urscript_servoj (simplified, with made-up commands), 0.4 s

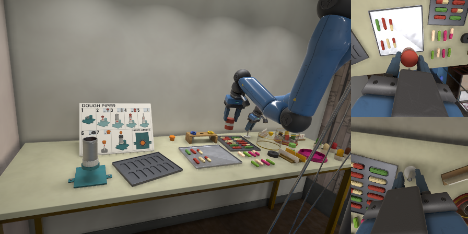R joints 28 26 49 9 -56 -25, 607 -455 852, 34 -4 -94, -11 -99 0, 32. L joints -20 3 115 5 -102 -18, 482 55 1032, 22 -18 -96, -64 -77 0, 44. Torso joints 830. Base. Camera -53 1015 1298, 67 -69 -26, -70 -71 9
right: servoj([0.4905, 0.4585, 0.8555, 0.1631, -0.9815, -0.4440])
right: rq_move(169)
left: servoj([-0.3485, 0.0561, 2.0069, 0.0883, -1.7798, -0.3205])
left: rq_move(136)
set_torso([0.830])
set_base([0.000, 0.000, 0.0000])

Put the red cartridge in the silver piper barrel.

right: servoj([0.4913, 0.4568, 0.8559, 0.1637, -0.9802, -0.4446])
right: rq_move(235)
left: servoj([-0.3485, 0.0559, 2.0087, 0.0884, -1.7809, -0.3203])
left: rq_move(146)
set_base([0.000, 0.000, -0.0001])
